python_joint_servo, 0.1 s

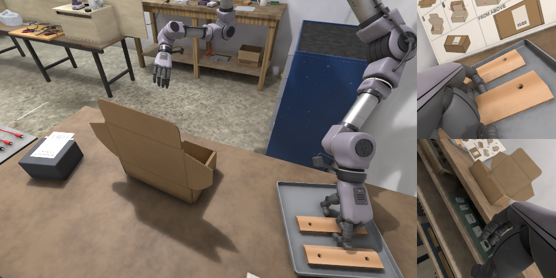R joints -12 6 115 48 -69 -69, 400 -165 61, 29 15 -94, 39 88 26, 41, tips 15 19 125, 23 75 126, 5 75 125, -13 75 122, -34 75 109. L joints -28 47 76 0 -31 94, 298 679 3, 15 -1 -99, -47 -88 -6, 31, tips 15 -15 108, 24 -78 110, 5 -44 75, -11 -40 66, -27 -38 60. Torso joints 592. Base. Camera 716 713 561, -39 -61 -69, -85 53 1
right.servo_j([-0.217, 0.102, 2.013, 0.837, -1.212, -1.212])
right.gripper.move(0.041)
right.move_thumb(0.015, 0.019, 0.125)
right.move_index(0.023, 0.075, 0.126)
right.move_middle(0.005, 0.075, 0.125)
right.move_ring(-0.013, 0.075, 0.122)
right.move_little(-0.034, 0.075, 0.109)
left.servo_j([-0.482, 0.828, 1.325, -0.002, -0.539, 1.640])
left.gripper.move(0.031)
left.move_thumb(0.015, -0.015, 0.108)
left.move_index(0.024, -0.078, 0.110)
left.move_middle(0.005, -0.044, 0.075)
left.move_ring(-0.011, -0.040, 0.066)
left.move_little(-0.027, -0.038, 0.060)
torso.move(0.592)
base.move(0.000, 0.000, 0.000)

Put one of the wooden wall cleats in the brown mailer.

right.servo_j([-0.217, 0.105, 2.016, 0.838, -1.212, -1.209])
left.servo_j([-0.472, 0.812, 1.310, -0.024, -0.532, 1.643])
left.gripper.move(0.027)
left.move_thumb(0.015, -0.017, 0.108)
left.move_index(0.024, -0.075, 0.109)
left.move_middle(0.005, -0.044, 0.074)
left.move_ring(-0.011, -0.041, 0.066)
